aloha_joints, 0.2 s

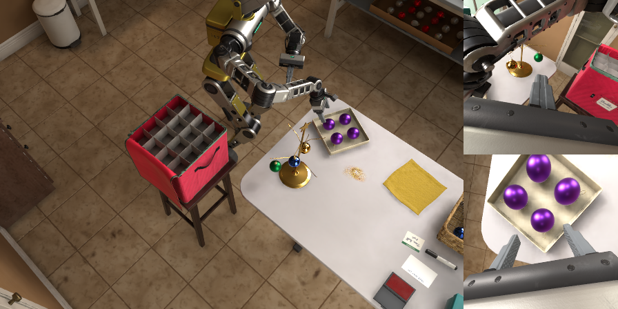R joints 100 33 -118 98 -108 55 65, 534 -134 862, 40 6 -91, 14 -99 0, 78. L joints 35 6 -49 126 -138 65 3, 338 -154 1026, 25 -92 -31, -97 -26 0, 0. Torso joints 373. Base. Camera 695 -1375 2569, -24 43 -87, 90 44 -3
[0.615, 0.101, -0.862, 2.195, -2.415, 1.135, 0.051, 0.00, 1.750, 0.580, -2.057, 1.711, -1.880, 0.952, 1.141, 0.71, 0.373, 0.000, 0.000, 0.000]

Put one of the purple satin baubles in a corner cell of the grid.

[0.615, 0.101, -0.862, 2.195, -2.415, 1.135, 0.051, 0.00, 1.670, 0.540, -2.066, 1.613, -1.914, 0.898, 1.121, 0.71, 0.373, 0.000, 0.000, 0.000]
